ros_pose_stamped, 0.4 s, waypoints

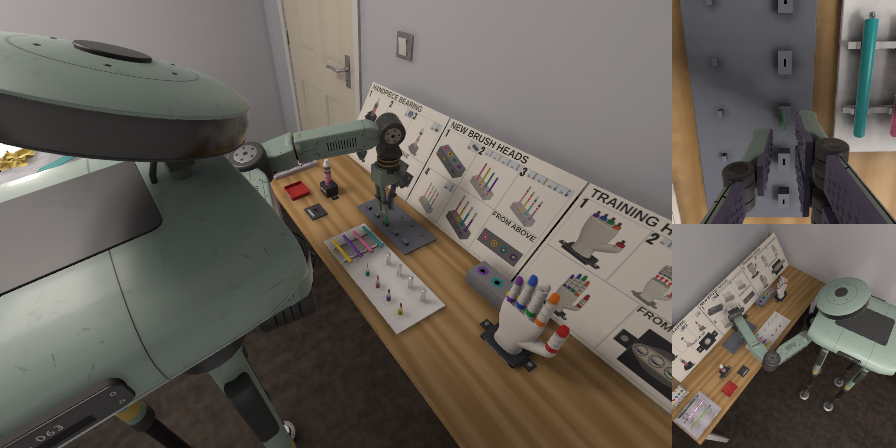R 668 190 88, 0 0 -100, -99 12 0, 16. Base. Camera 123 -383 723, 40 63 -67, 81 -58 -7
pose: {position: {x: 0.6683, y: 0.1900, z: 0.0884}, orientation: {x: -0.662, y: 0.749, z: 0.000, w: 0.000}}
gripper: {position: 0.0160}
base: {forward: 0.0000, left: 0.0000, turn_left: 0.000}

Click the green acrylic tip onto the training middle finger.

pose: {position: {x: 0.6682, y: 0.1906, z: 0.0594}, orientation: {x: -0.662, y: 0.749, z: 0.000, w: 0.001}}
base: {forward: 0.0001, left: 0.0000, turn_left: 0.000}
